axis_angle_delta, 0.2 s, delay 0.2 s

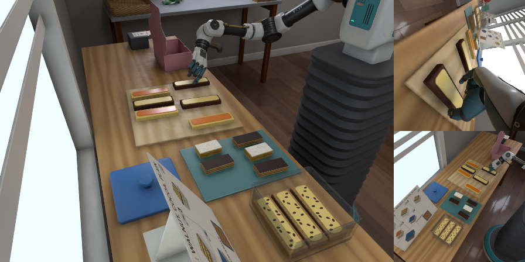R 530 -434 49, 57 -10 -82, 18 98 0, 44, tips 15 7 124, 15 88 125, 6 43 74, -10 40 66, -21 39 59. Base. Camera 1057 647 647, -36 -71 -60, -89 46 -1

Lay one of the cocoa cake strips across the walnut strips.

position: 0.0 0.0 -0.6; rotation: 0.01 0.06 1.00 0.5; gripper: 3.7; thumb: 0.0 0.7 0.0; index: 0.0 -0.6 0.0; middle: 0.0 0.0 0.0; ring: 0.0 0.0 0.0; little: 0.1 0.0 0.0
base: 0.0 0.0 0.0
